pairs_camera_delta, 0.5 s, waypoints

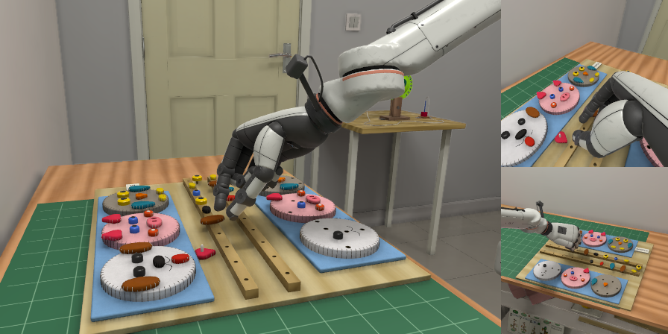R -35 59 684, -45 89 -5, -55 -24 80, 6, tips 21 47 176, 22 86 178, 9 62 106, -14 57 94, -30 56 85. Base. Camera 321, 1 -96 -26

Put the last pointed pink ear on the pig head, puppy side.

position x=-34 y=+19 z=-32 rotation rx=-4.0 ry=+13.2 rz=+10.0 grip=+1 thumb thumb_x=+0 thumb_y=+0 thumb_z=+0 index index_x=+0 index_y=+1 index_z=+0 middle middle_x=+0 middle_y=+0 middle_z=+0 ring ring_x=+0 ring_y=+0 ring_z=+0 little little_x=+0 little_y=+0 little_z=+0
